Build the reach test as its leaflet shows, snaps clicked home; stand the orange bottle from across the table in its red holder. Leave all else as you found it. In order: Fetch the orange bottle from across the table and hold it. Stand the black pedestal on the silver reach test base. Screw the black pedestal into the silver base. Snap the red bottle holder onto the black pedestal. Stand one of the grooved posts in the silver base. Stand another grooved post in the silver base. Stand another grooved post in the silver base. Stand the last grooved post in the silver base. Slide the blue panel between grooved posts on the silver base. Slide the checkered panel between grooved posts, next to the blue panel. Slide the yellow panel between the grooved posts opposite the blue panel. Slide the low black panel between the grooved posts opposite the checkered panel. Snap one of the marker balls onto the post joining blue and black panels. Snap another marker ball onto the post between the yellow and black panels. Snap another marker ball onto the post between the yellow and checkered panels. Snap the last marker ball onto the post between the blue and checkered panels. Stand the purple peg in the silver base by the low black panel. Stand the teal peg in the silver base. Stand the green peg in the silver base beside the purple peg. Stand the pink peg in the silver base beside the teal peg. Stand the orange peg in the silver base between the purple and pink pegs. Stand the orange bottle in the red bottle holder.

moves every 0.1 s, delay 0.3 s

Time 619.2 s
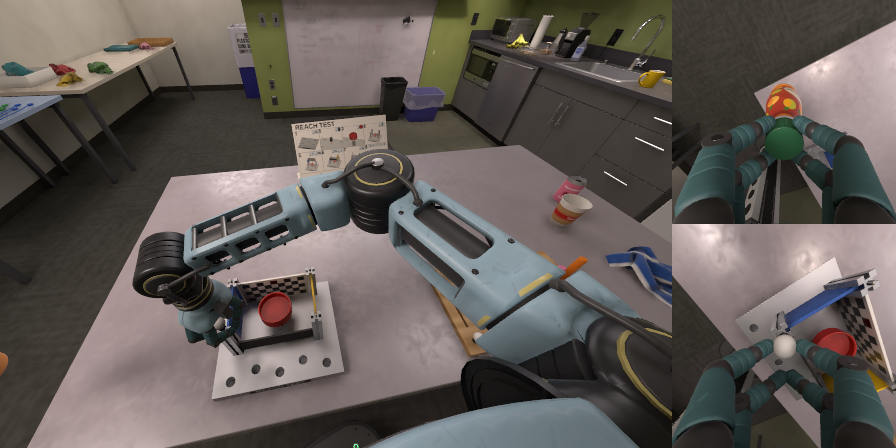C545 R443627296502600505533495594020t519483630i519519631m481508629r481497629e515556314 L347574274500600500528500596016t519516630i519484630m481487630r481512630e378545209

R502506499 Li507536476m508528483r508471483
R502507499 Li507536476m508528483r508471483
R502507499 Li507536475m508528483r508471483
Li507536475m508528483r508471483
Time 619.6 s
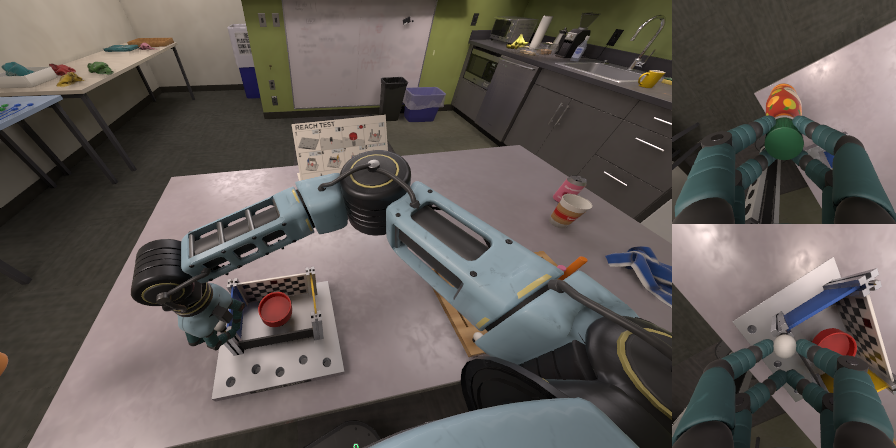C545 R443629296502600506533493594020t519483630i519519631m481508629r481497629e514557314 L347574274500600500528500596016t519516630i519484630m481487630r481512630e378545209

Li507536476m508528483r508471483
Li507536476m508528483r508471483
Li507536476m508528483r508471483
Li507536475m508528483r508471482
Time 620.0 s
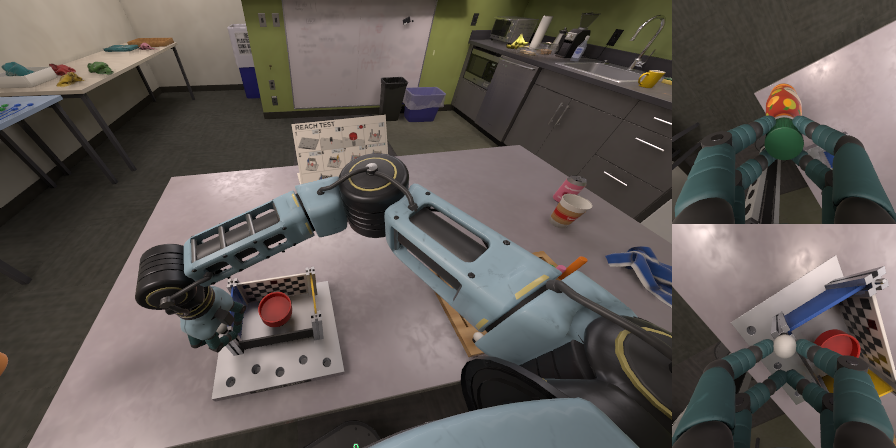C545 R443631296502600506533493594020t519483630i519519631m481508629r481497629e514558314 L347574274500600500528500596016t519516630i519484630m481487630r481512630e378545209

Li507536475m508528483r508471482
Rt500511496i500481492m500487494r500512494 Li507536476m508528483r508471483
R502501500t500518493i500471486m500478488r500521487 Li507536476m508528483r508471483
R502503500t500521490i500466481m500473483r500526482 Li507536476m508528483r508471483
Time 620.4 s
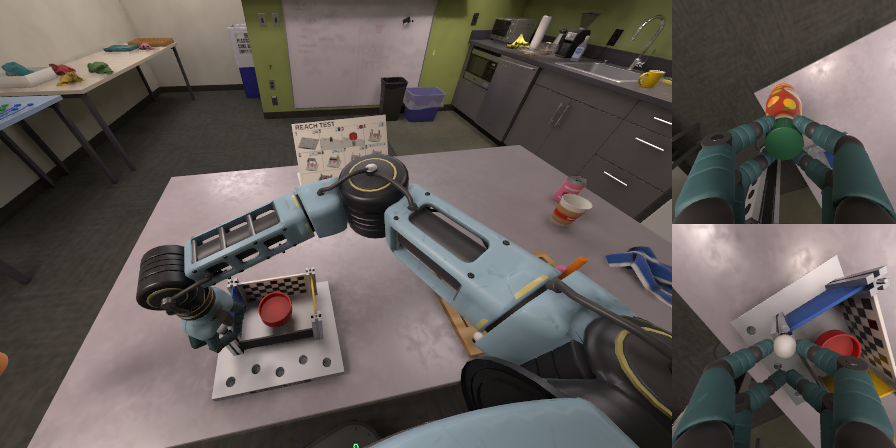C545 R443631296502600506533493594020t519483630i519519631m481508629r481497629e514558314 L347574274500600500528500596016t519516630i519484630m481487630r481512630e378545209

R502505500t500522490 Li507536476m508528483r508471483
R502506499i500466481 Li507536475m508528483r508471483
R502507499 Li507536475m508528483r508471483
R502509500 Li507536476m508528483r508471483
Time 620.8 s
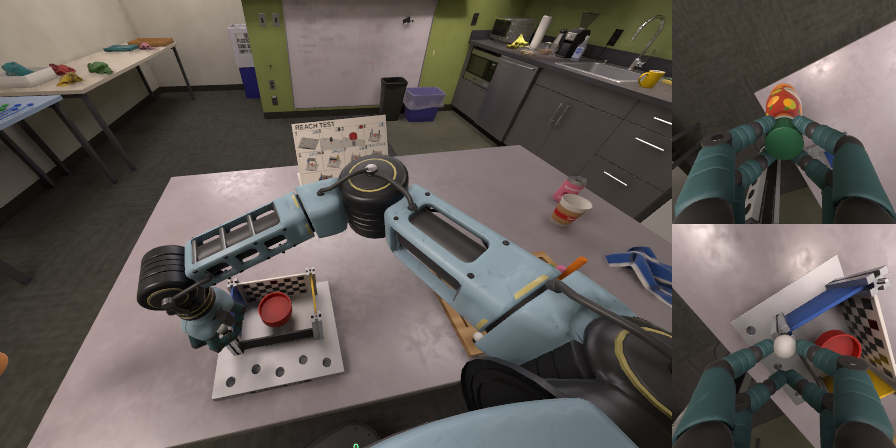C545 R443632296502600506533493594019t519484630i519518631m481507629r481497628e514558314 L347574274500600500528500596016t519516630i519484630m481487630r481512630e378545209

R502509500 Li507536476m508528483r508471483
Li507536476m508528483r508471483
Li507536476m508528483r508471483
Li507536475m508528483r508471482
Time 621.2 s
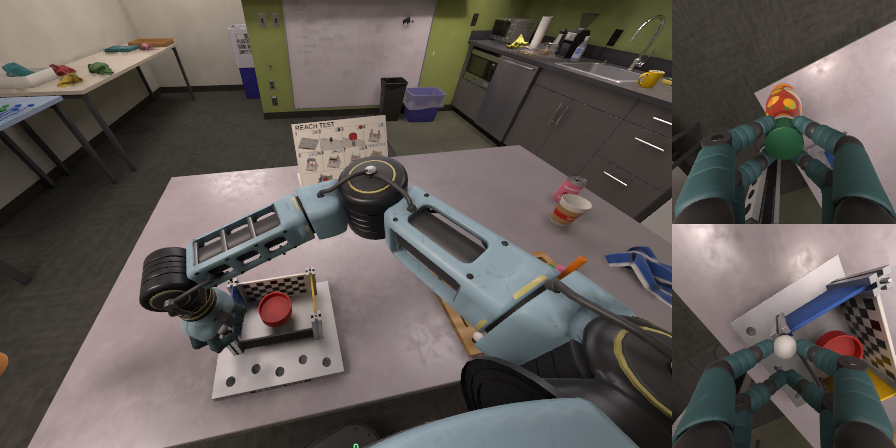C545 R443633296501600507534493594018t519484630i519518631m481507629r481497628e514559314 L347574274500600500528500596016t519516630i519484630m481487630r481512630e378545209

Li507536475m508528483r508471482
Li507536476m508528483r508471483
Rt500518492i500470485m500477486r500522485 Li507536476m508528483r508471483
Rt500508497i500487495m500490495r500510494 Li507536476m508528483r508471483
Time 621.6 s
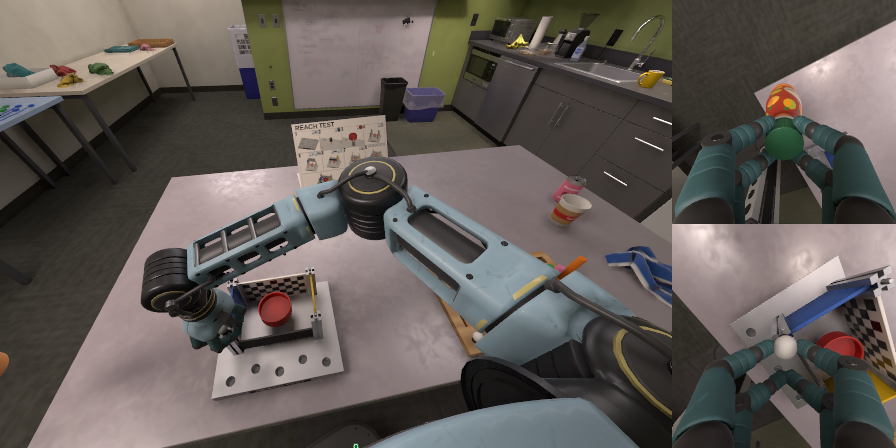C545 R443633296501600507534493594018t519485630i519519631m481507629r481497628e514559314 L346574274500600500528500596016t519516630i519484630m481487630r481512630e378545209

R502506500t500499500i500501500m500501500r500499500 Li507536475m508528483r508471483
R502505500t500497500i500502500m500503500r500497500 Li507536475m508528483r508471483
R502501500t500495500i500504500m500504500r500496500 Li507536476m508528483r508471483
R503491499497500500500t500490501i500508500m500512501r500483501 Li507536476m508528483r508471483
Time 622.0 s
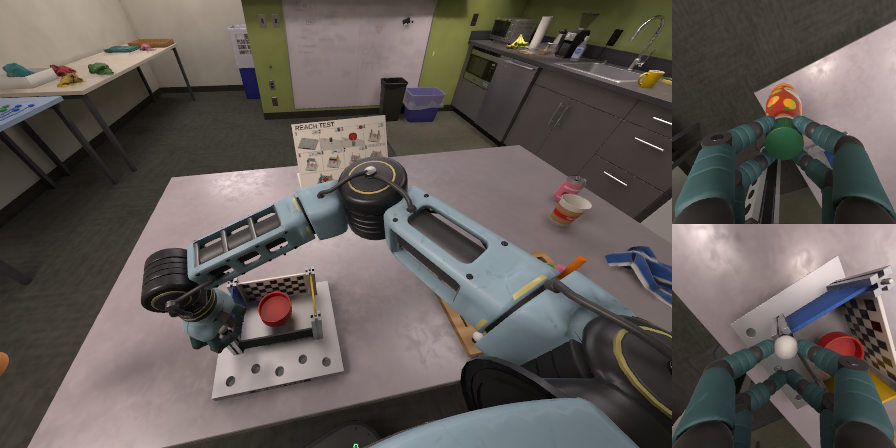C545 R443633296501600507534493594020t519485629i519520630m481508629r481497629e514559314 L346574274500600500528500596016t519516630i519484630m481487630r481512630e378545209

R504483499494500502500i500505500m500513501r500483502 Li507536476m508528483r508471483
R511475503494500502500t500497501i500501500m500511501r500486501 Li507536475m508528483r508471483
R520470509495500502500r500492501 Li507536475m508528483r508471482
R537473516m500503501 Li507536476m508528483r508471483
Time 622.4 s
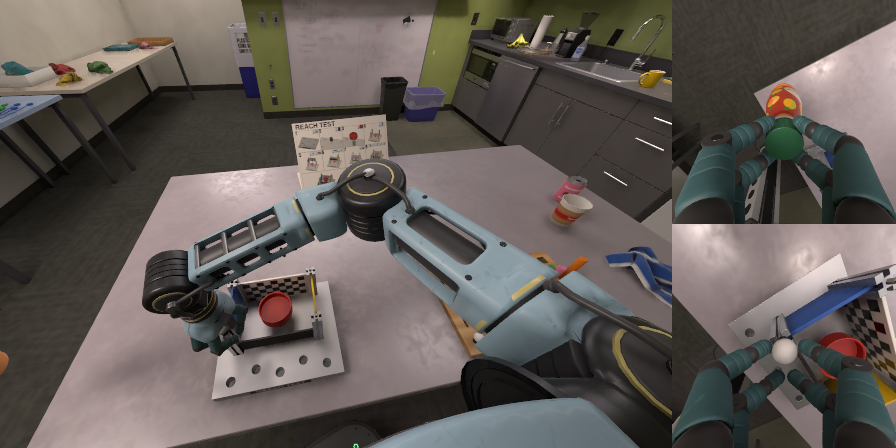C545 R443634296502600506533494594029t519479630i519524631m481513629r481490629e514559313 L347574274500600500528500596016t519516630i519484630m481487630r481512630e378545208

R552480521e550484521 Li507536476m508528483r508471483
R564489525 Li507536476m508528483r508471483
R570496526t500499500m500501500 Li507536476m508528483r508471483
R573500525 Li507536475m508528483r508471482
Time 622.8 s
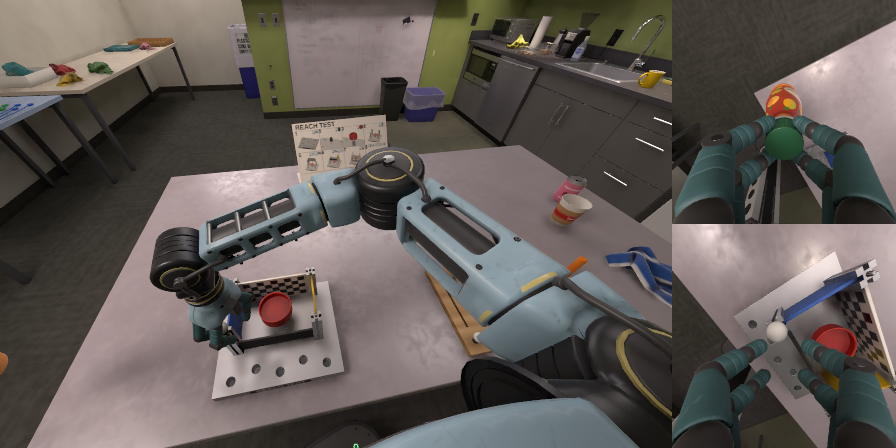C545 R450625299500600500533500594034t519476631i519525631m481524631r481476631e526555320 L347574274500600500528500596016t519516630i519484630m481487630r481512630e378545209

R574504523r500499500 Li507536475m508528483r508471483
R574506521 Li507536476m508528483r508471483
R575507520 Li507536476m508528483r508471483
R575508518 Li507536476m508528483r508471483
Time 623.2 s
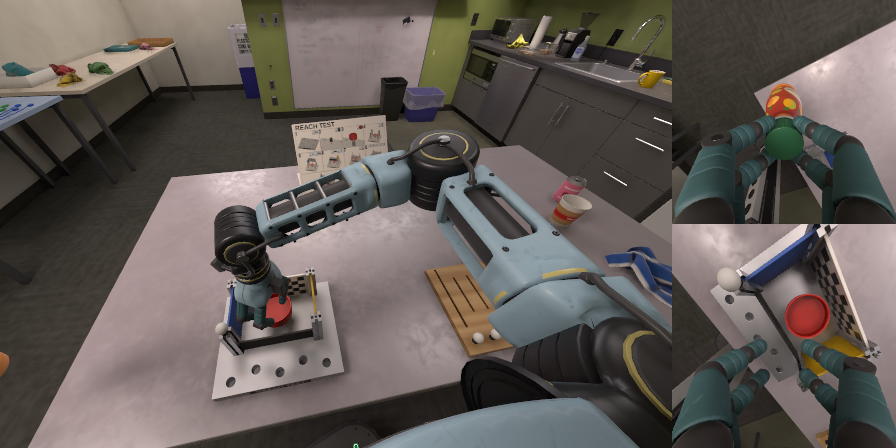C545 R467624306499600500533500594034t519475631i519525631m481525631r481476631e541553324 L347575274500600500528500596016t519516630i519484630m481487630r481512630e378546208

R576508516 Li507536476m508528483r508471483
R576508514e571502476 Li507536475m508528483r508471482
R577508512 Li507536475m508528483r508471482
R577508510 Li507536476m508528483r508471483
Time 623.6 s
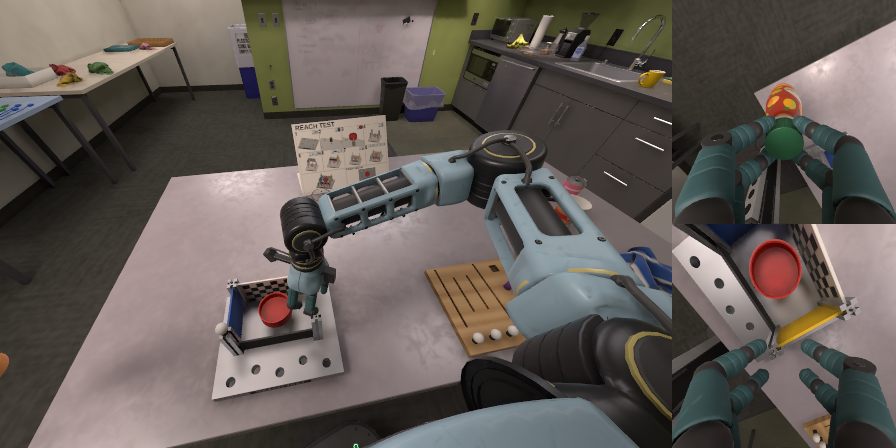C545 R492626314499600500533500594035t519475631i519525631m481525631r481475631e570554322 L346575274500600500528500596016t519516630i519484630m481487630r481512630e378546208

R577509508 Li507536476m508528483r508471483
R577509506 Li507536476m508528483r508471483
R577509504 Li507536476m508528483r508471483
R578508502 Li507536475m508528483r508471483
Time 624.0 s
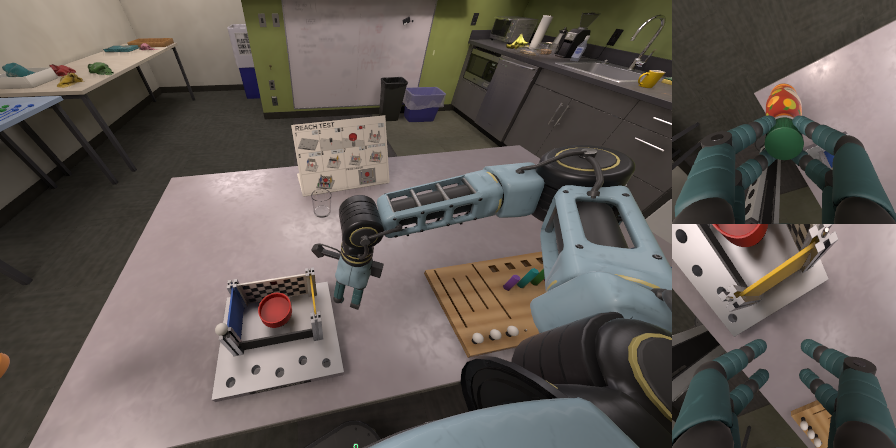C545 R512629317499600500533500594035t519475631i519525631m481525631r481475631e587556315 L346575274500600500528500596016t519516630i519484630m481487630r481512630e377546208

R578508501e546516427 Li507536475m508528483r508471483
R578509499 Li507536476m508528483r508471483
R577509496 Li507536476m508528483r508471483
R577509494 Li507536476m508528483r508471483
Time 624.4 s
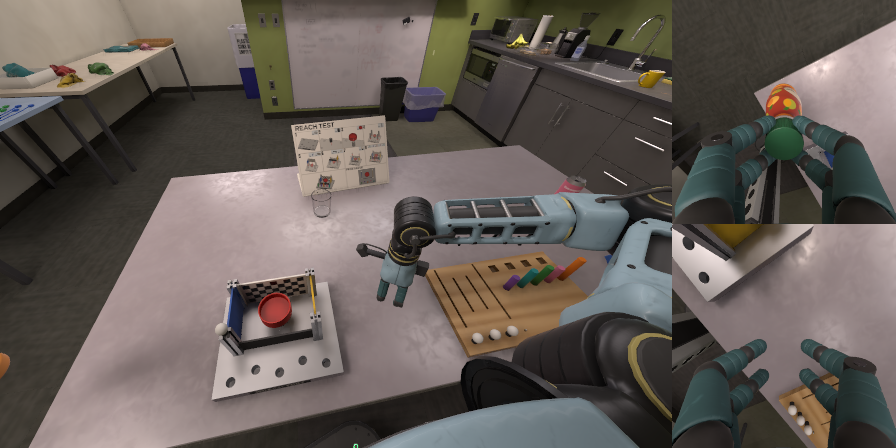C545 R534631320499600500533500594035t519475631i519525631m481525631r481475631e606560297 L346575274500600500528500596016t519516630i519484630m481487630r481512630e377546208

R578509492e514507428 Li507536475m508528483r508471482
R578508491e508505432 Li507536475m508528483r508471482
R578509489e503501438 Li507536476m508528483r508471483
R577509487e499500444 Li507536476m508528483r508471483
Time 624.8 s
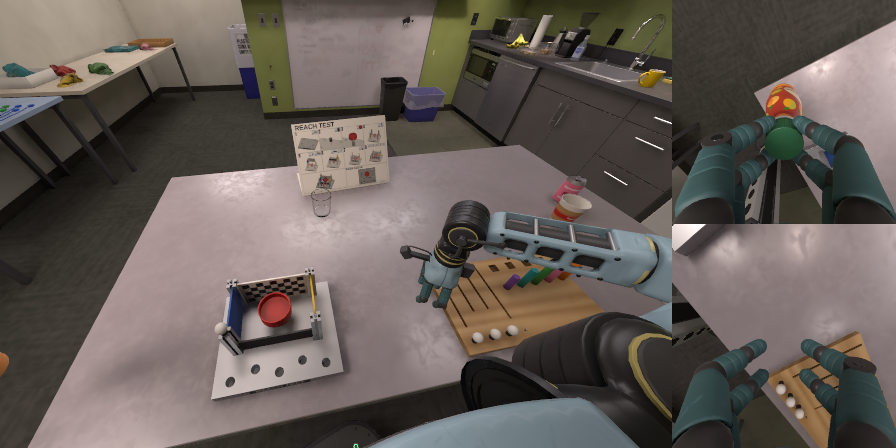C545 R557633320499600500533500594035t519475631i519525631m481525631r481475631e617563273 L346575274500600500528500596016t519516630i519484630m481487630r481512630e377546209

R577510485e496498450 Li507536476m508528483r508471483
R576512483e494498458 Li507536475m508528483r508471483
R575515482e494496464 Li507536475m508528483r508471483
R572519481e496487475 Li507536476m508528483r508471483
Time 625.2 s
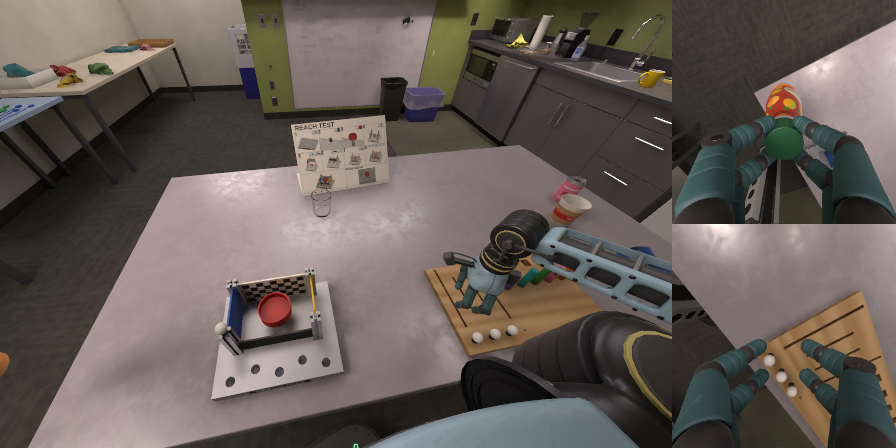C545 R580636317499600500533500594035t519475631i519525631m481525631r481475631e619565253 L346575274500600500528500596016t519516630i519484630m481487630r481512630e377546209

R569523481e497482485 Li507536476m508528483r508471483e500500502
R557528483e500480497 Li507536476m508528483r508471483
R544531487 Li507536476m508528483r508471483
R528530490 Li507536475m508528483r508471482
